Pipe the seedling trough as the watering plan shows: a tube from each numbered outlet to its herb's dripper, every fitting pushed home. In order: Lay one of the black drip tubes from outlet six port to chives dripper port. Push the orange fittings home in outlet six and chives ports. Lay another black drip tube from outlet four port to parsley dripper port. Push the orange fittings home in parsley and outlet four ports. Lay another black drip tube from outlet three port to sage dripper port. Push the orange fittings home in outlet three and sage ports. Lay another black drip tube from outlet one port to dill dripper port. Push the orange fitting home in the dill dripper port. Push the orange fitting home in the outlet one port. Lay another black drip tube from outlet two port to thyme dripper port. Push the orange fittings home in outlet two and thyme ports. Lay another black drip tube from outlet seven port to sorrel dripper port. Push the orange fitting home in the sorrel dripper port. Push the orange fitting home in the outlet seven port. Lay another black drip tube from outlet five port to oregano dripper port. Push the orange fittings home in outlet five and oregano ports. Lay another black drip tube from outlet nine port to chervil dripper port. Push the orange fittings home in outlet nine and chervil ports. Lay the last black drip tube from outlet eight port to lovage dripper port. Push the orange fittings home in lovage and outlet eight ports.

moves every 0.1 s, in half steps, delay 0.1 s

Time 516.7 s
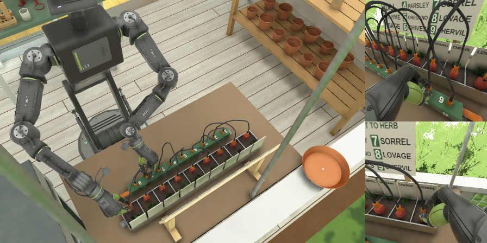C557 R453824353554581522543496410002t516535624i516558625m507545562r490543555l478542551e354771407 L468832390490581443402502519001t516465624i516442626m506455562r490457556l478458551e491777485

R501504504 L500504502
L500504502
Rt501516495i503484494 Lt501484495i503517494
R501502504t501519493i503481492 Lt501481493i504520492
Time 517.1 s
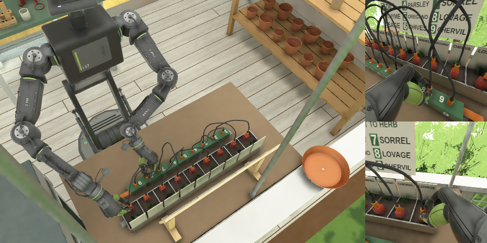C557 R453824353554581522543496410001t516535624i516558625m507545563r490543555l478542551e354771407 L469833391490581443402502519001t516465624i516442626m506455562r490457556l478458551e490777485

Rt501522492i504478491 Lt501478492i504522491
Rt502525490i505476489 Lt502476490i504525489
Rt502527488i505473487 Lt503473488i502528486
Rt502528487i505472486 Lt504471487i505530485
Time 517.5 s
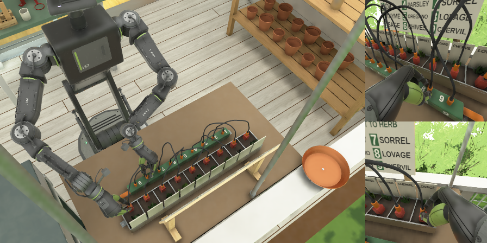C557 R453824353554581522543496410000t516536624i516557625m507545563r490543555l478542551e354771407 L469833391490581443402502519000t515464624i516443626m506455562r490457556l478458551e490777485

hold
Rt502528488i505472486
hold
hold
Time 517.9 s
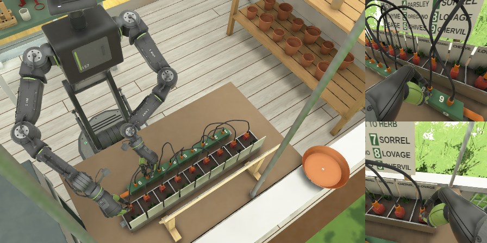C557 R453824353554581522543496410000t516536624i517557625m507545563r490543555l478542551e354771407 L469833390490581443402502519000t515464624i516443626m506455562r490457556l478458551e490777485

R501506504 L498504502
R501508506 L498508502
hold
hold
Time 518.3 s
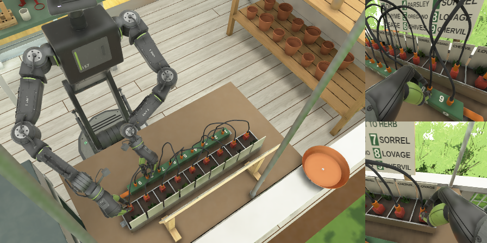C557 R453824354554581522543495410000t516536624i516557625m507545563r490543555l478542551e354772408 L468833390490581442402502519000t515464624i516443626m506455562r490457556l478458551e490777485

R501508504
R501510504 L498508502
R501512506 L498510502
hold
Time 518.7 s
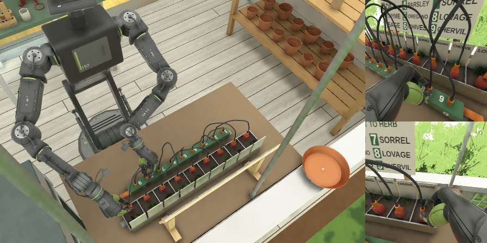C557 R453825353554581522543495410000t516536624i516557625m507545563r490543555l478542551e354772408 L468833390491581442402502519000t515464624i516443626m506455562r490457556l478458551e490778485

hold
R501512504 L499510504
R501514506 L499512506
R501514506 L501512506502500500500
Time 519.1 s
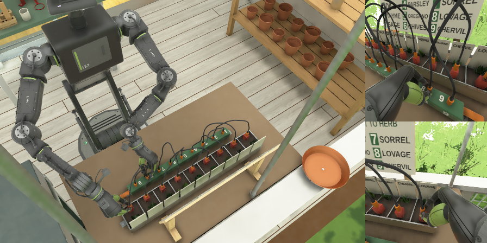C557 R453825353554581522543495410000t516536624i516557625m507545563r490543555l478542551e354772408 L468833391491581442402502519000t515463624i516443626m506455562r490457556l478458551e490778485

hold
R501514506500500502500
hold
Rt501527488
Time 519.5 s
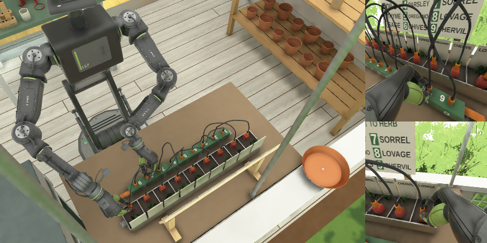C557 R453825354555581521543495410000t516536624i516557625m507545563r490543555l478542551e355772408 L469834391491581442402503519000t516463624i516443626m506455562r490457556l478458551e490778485

hold
R499510504t500516494i503483493 L500508502t502484494i503518493
R498504502500500500500t500501500i500498500 L500502502500500500500t500498500i500502500
R500500502t500498500i500502500 L500498502t500502500i500498500
